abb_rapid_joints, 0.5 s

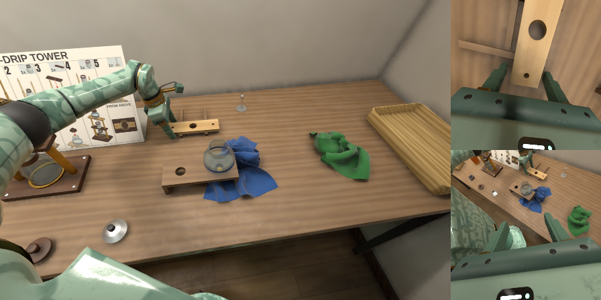R joints 88 67 -33 126 -86 99 -35, 360 -186 1230, 19 71 -68, 96 -26 -1, 69. L joints 68 51 -67 68 -121 87 -76, 570 379 822, 10 -22 -97, -89 -46 1, 69. Torso joints 299. Base. Camera 153 26 1329, 59 22 -78, 35 -94 0
T_ROB_R: MoveAbsJ [88.4,66.6,-33.2,126.0,-86.0,98.9,-35.5], vmax, fine, tool0;
T_ROB_R: g_MoveTo 68.5;
T_ROB_L: MoveAbsJ [67.7,51.0,-66.6,67.9,-121.0,86.5,-76.2], vmax, fine, tool0;
T_ROB_L: g_MoveTo 68.9;
Set_torso [299.3];
Set_base [0.0,0.0,0.0];

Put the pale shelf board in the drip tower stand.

T_ROB_L: MoveAbsJ [67.6,51.1,-66.7,68.1,-121.0,86.6,-76.1], vmax, fine, tool0;
T_ROB_L: g_MoveTo 41.5;
Set_base [0.2,0.0,0.0];
